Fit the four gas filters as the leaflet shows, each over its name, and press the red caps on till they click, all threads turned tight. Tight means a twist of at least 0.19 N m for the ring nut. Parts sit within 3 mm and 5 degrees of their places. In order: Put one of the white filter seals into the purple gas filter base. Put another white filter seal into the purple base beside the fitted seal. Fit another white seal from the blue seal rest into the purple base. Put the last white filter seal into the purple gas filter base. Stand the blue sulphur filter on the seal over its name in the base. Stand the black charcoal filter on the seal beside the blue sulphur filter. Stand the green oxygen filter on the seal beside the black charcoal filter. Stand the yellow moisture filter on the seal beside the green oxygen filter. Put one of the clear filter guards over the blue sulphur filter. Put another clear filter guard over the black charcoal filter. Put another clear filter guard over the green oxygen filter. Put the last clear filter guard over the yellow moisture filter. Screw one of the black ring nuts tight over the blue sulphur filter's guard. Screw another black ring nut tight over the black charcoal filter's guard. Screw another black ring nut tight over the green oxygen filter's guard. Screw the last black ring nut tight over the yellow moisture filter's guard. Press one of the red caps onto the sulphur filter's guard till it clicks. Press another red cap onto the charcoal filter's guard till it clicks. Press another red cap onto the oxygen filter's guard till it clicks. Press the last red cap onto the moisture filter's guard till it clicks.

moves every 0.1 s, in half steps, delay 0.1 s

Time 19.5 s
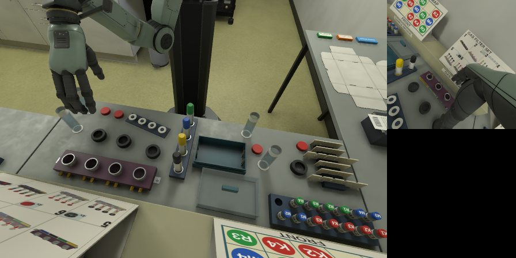C555 R431590345500600500507500400115t519487648i527625649m505626650r484626645e468591422

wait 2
Ri501500500m501500500r500488501
Ri502500500m502500500r500451492
Ri503500500m502500500r502430465
Rm502500500r503439437
Rr504471444
hold
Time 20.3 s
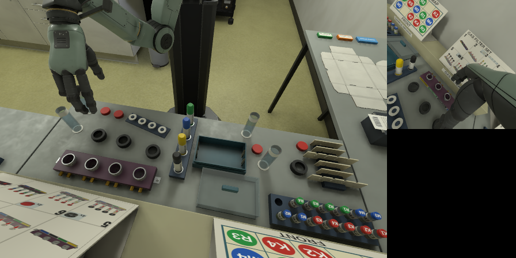C555 R431590345500600500507500400115t519487648i530625649m507626650r485555612e468591422

Rr500500491
Ri500499500
R501506506500502500500t500504501i500494501m500496500
R504518516500504500500t500507501i500491501m500493500r500500499
R507528523500506500500t500510501i500489500m500490500
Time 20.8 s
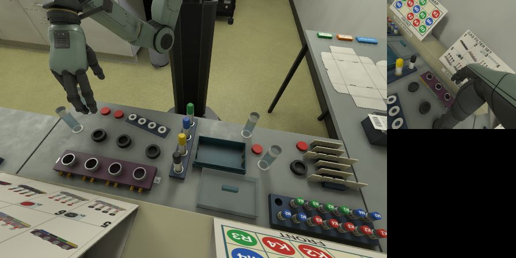C555 R431591346500600500506500400115t519488648i530623650m508625650r487549580e468591422

R507534523500508500500t500510500i500489500m500489500
R504540522500510500500t500510500i500489500m500489500
R504542522500510500500t500511500i501490500m500489500
R504542522500510500500t500511500i500489500m500489500
R504540522500510500500t500512500i500489500m500489500
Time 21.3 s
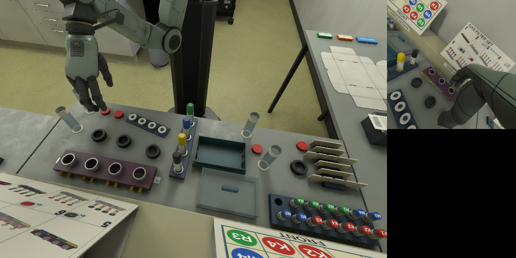C555 R433601352500600500498500400084t520503649i530605650m508609650r487549580e475596431

R506540519500510500500t500511500i500489500m500489500
R506542519500510500500t500510500i500489500m500489500
R504542520500510500500t500510500i500495500m500489500
R504542520500510502500t500509500i500495500m500495500
R504542520500510502500t500502500m500496500
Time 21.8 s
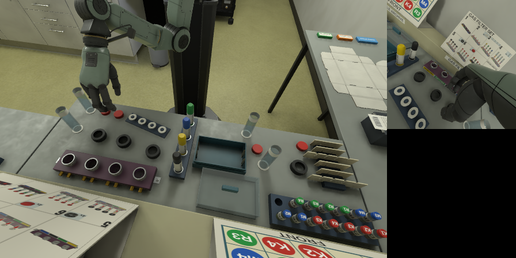C555 R434612357500600500489500401051t520520649i530589650m508591650r487549580e484600440

R504542520500510500500t500503500
R504542520500510500500t500503499i500497499m500497499
R504542520500510500500t501515497i499493498m500492498r500500497
R504542520500510500500t500501500i500499500m500499500r500499500
R504542518500510500500i500503501r500500501
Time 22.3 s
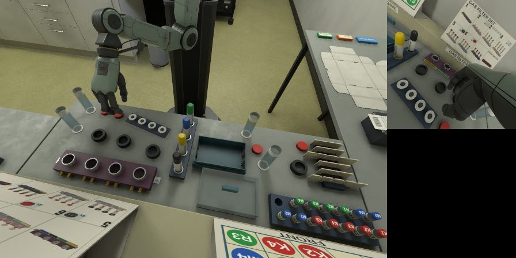C555 R435624363500600500479500402037t520528648i530584649m508585649r487549579e492603448

R506542517500510500500
R506542519500510500500
R504542518500510502500
R504542518500510502500t500499500
R504542516500508500500
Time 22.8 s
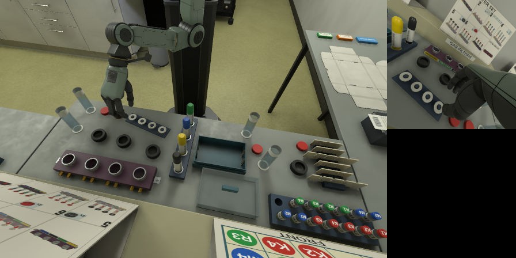C555 R436636368500600500470500405041t520526649i530587650m508586650r487549580e500604456

R503538512500508500500
R503528508
hold
hold
hold
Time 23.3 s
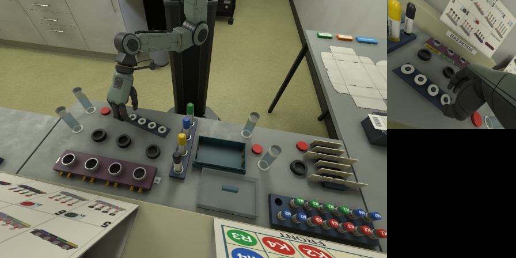C555 R437644371500600500464500407041t519526649i530587650m508586650r487549580e504604460

hold
R498510500
R498522500
R498526502
R498522502
R500516500
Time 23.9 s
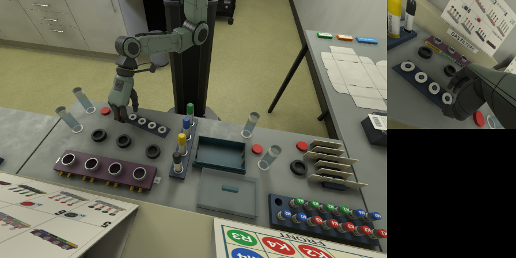C555 R437648371500600500465500407041t519526649i530587650m508586650r487549580e504603460

R500510498
hold
hold
Rt500502500i500498500m500499500
Rt500505500i500495500m500495500
Ri500495500
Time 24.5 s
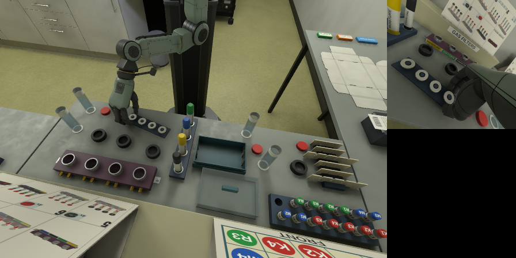C555 R436651371500600500464500407041t519526649i530586650m508586650r487549580e504603460

Rt500504500i500494500m500495500
Rt500504500i500494500m500495500
Ri500499500m500495500
Rt500499500m500495500
Rm500495500
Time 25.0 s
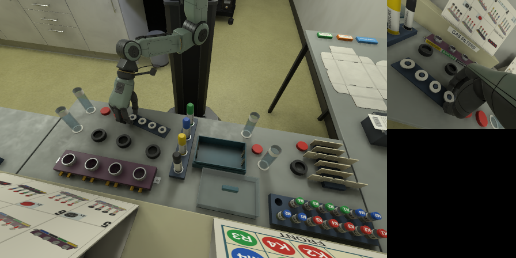C555 R436650371500600500464500407029t520531649i531581651m508578650r487549580e504603460

Rt500501500i500497499m501500500
Rt500506499i500495499m500500499r500500498
Rt500505499i500496499r500500496
hold
Rr500500496
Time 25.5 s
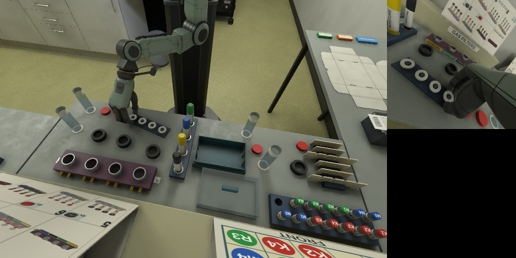C555 R436650371500600500464500407027t520532649i531581650m508576649r487549578e504603460

Rt500504499i500496499
Rt500505499i500495499m500499500r500501497
R500498500t500506499r500501497
R500486498r500501497
R493470493i499495499r500501497
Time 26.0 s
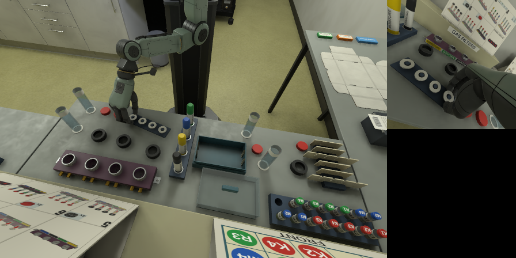C555 R437650371500600500464500407027t519532648i531581650m508575649r487550573e504603460

R477458472i499494499m500498500
R458454450i499497499m500498499
R446460434
R439466426t501505499m500498499
R437472425
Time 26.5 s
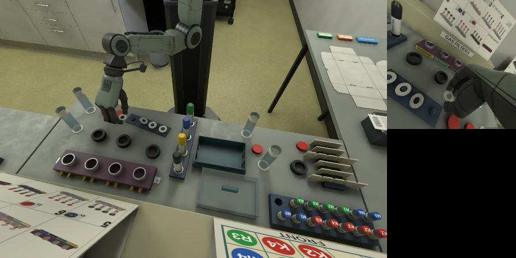C555 R429640361500600500465500406025t519533648i531579650m508575649r487551570e494603450

R437476425500500500500
R437480423
R435484421r500500499
R435488421
R435492421
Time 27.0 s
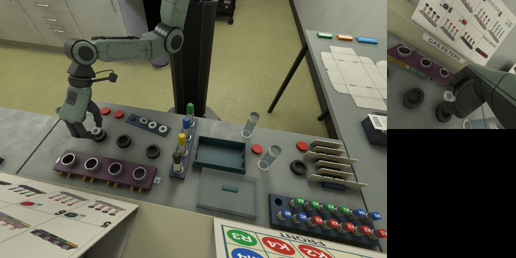C555 R411634339501600501465501406025t519533648i531579650m508575649r487551570e474596429

R437498425
R440504430
R453512445
R470520463
R486516481
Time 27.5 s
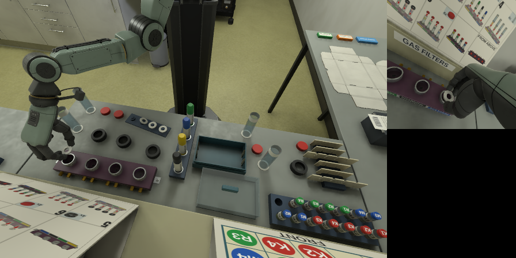C555 R394634320501600501465501406025t519533648i531579650m508575649r487550569e459582412

hold
hold
hold
hold
R498512500
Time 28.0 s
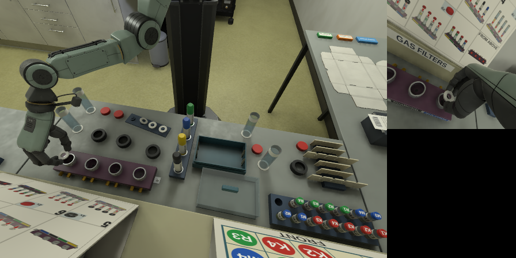C555 R392636317500600500464500407025t519533648i531579650m508575649r487550569e457580410

R498524502
R500526504
R500520502t500504499i500498500
R500512500t500501500i500499500m500499500
Rt500499500i500501500m500501500
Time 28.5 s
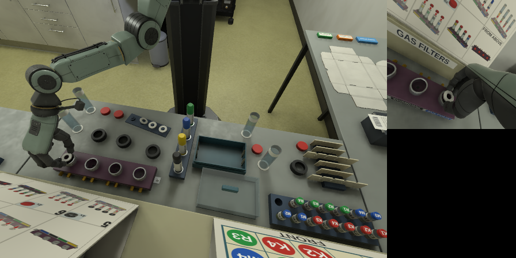C555 R392641318500600500464500407025t519533648i531579650m508575649r487550569e457580410

hold
Rt500499500i500501500
R500504500i500502500m500503501
Rt500497500i500504500m500505501
Rt500493500i500506500m500512501r500499503
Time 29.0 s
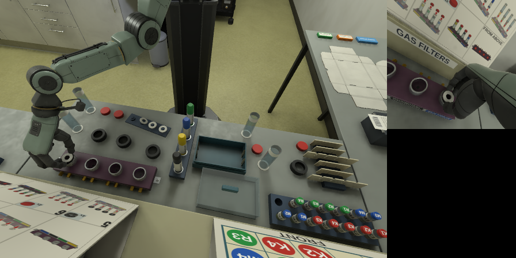C555 R392642318500600500464500407027t519531649i531581650m508575648r487550569e457580410

Rt500495500m500515502r500499506
Rm500515502r500499507
Rm500505501r500499506
Rm500498500r500499505
R502496502
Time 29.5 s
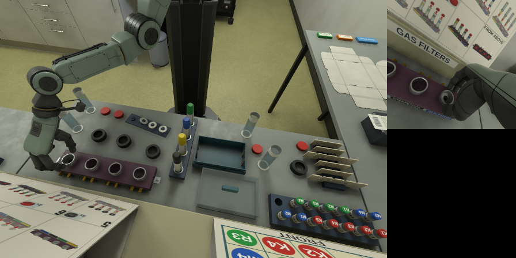C555 R392642318500600500464500407044t519526648i531586650m508591650r487549576e457580410

R507480507
R515466512
R533466528
R553474544
R567482555
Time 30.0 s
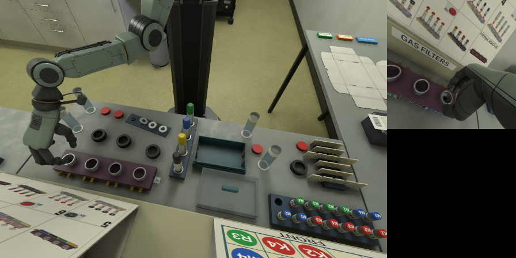C555 R396636321500600500464500407042t519526648i531587650m508587650r487548579e461584414

R575490562
R580500565
R582504567
R582508567
R582510567
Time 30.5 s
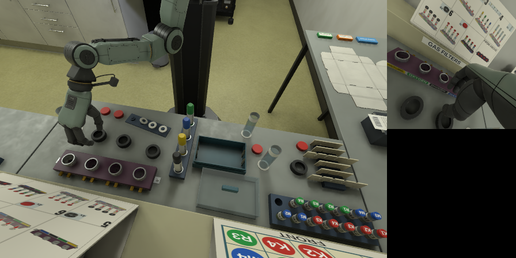C555 R416634338499600499464499407042t519526648i531587650m508587650r487548579e478597431

R582514567
R580518567
R580524567
R580528563
R566532553
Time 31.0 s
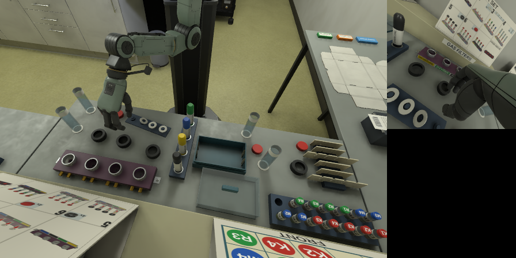C555 R439638357499600500464499407042t519526648i531587650m508587650r487548579e497603452

R544534537500500500500
R523526522
R509512507
hold
hold
